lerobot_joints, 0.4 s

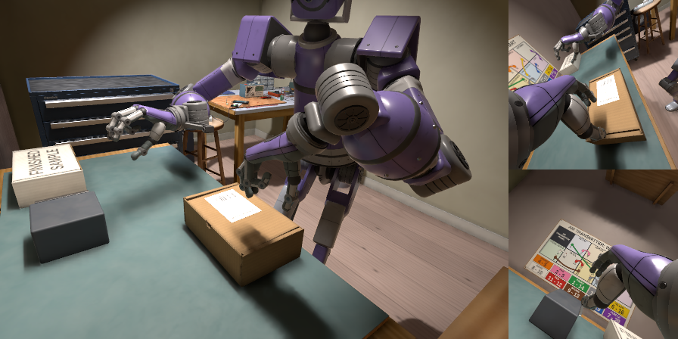R joints 47 56 -43 130 -32 -58 84, 554 -205 186, 81 -1 -59, 59 -5 81, 52, tips 15 13 124, 23 80 125, 6 80 125, -10 40 66. L joints 76 35 -28 94 88 -98 -47, 498 142 162, -2 -4 -100, -1 100 -4, 58, tips 15 -10 125, 24 -83 125, 6 -83 125, -10 -40 66. Torso joints 421. Base. Camera 893 386 419, -75 -53 -41, -59 80 5
{"right_j1.pos": 47.4, "right_j2.pos": 55.7, "right_j3.pos": -42.9, "right_j4.pos": 129.6, "right_j5.pos": -32.2, "right_j6.pos": -58.1, "right_j7.pos": 83.8, "right_grip.pos": 54, "right_thumb_x.pos": 15.4, "right_thumb_y.pos": 13.2, "right_thumb_z.pos": 124.1, "right_index_x.pos": 23.3, "right_index_y.pos": 79.8, "right_index_z.pos": 125.0, "right_middle_x.pos": 5.9, "right_middle_y.pos": 80.0, "right_middle_z.pos": 124.8, "right_ring_x.pos": -9.9, "right_ring_y.pos": 40.1, "right_ring_z.pos": 65.7, "left_j1.pos": 76.1, "left_j2.pos": 35.2, "left_j3.pos": -28.2, "left_j4.pos": 93.8, "left_j5.pos": 88.1, "left_j6.pos": -97.9, "left_j7.pos": -47.0, "left_grip.pos": 60, "left_thumb_x.pos": 15.3, "left_thumb_y.pos": -10.2, "left_thumb_z.pos": 124.7, "left_index_x.pos": 23.6, "left_index_y.pos": -83.1, "left_index_z.pos": 125.3, "left_middle_x.pos": 6.5, "left_middle_y.pos": -82.9, "left_middle_z.pos": 125.3, "left_ring_x.pos": -10.0, "left_ring_y.pos": -40.1, "left_ring_z.pos": 66.0, "t1.pos": 420.6, "forward.pos": 0.0, "left.pos": 0.0, "turn_left.pos": 0.0}

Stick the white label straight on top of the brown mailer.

{"right_j1.pos": 47.4, "right_j2.pos": 55.6, "right_j3.pos": -42.9, "right_j4.pos": 129.5, "right_j5.pos": -32.2, "right_j6.pos": -58.1, "right_j7.pos": 83.8, "right_grip.pos": 54, "right_thumb_x.pos": 15.5, "right_thumb_y.pos": 12.7, "right_thumb_z.pos": 124.2, "right_index_x.pos": 23.2, "right_index_y.pos": 79.3, "right_index_z.pos": 124.9, "right_middle_x.pos": 5.8, "right_middle_y.pos": 80.0, "right_middle_z.pos": 124.8, "right_ring_x.pos": -9.9, "right_ring_y.pos": 40.1, "right_ring_z.pos": 65.8, "left_j1.pos": 77.6, "left_j2.pos": 40.9, "left_j3.pos": -20.4, "left_j4.pos": 79.3, "left_j5.pos": 91.5, "left_j6.pos": -96.8, "left_j7.pos": -50.5, "left_grip.pos": 60, "left_thumb_x.pos": 15.4, "left_thumb_y.pos": -10.3, "left_thumb_z.pos": 124.7, "left_index_x.pos": 23.8, "left_index_y.pos": -83.6, "left_index_z.pos": 125.2, "left_middle_x.pos": 6.5, "left_middle_y.pos": -83.0, "left_middle_z.pos": 125.3, "left_ring_x.pos": -10.0, "left_ring_y.pos": -39.4, "left_ring_z.pos": 66.0, "t1.pos": 420.6, "forward.pos": 0.0, "left.pos": 0.0, "turn_left.pos": 0.0}
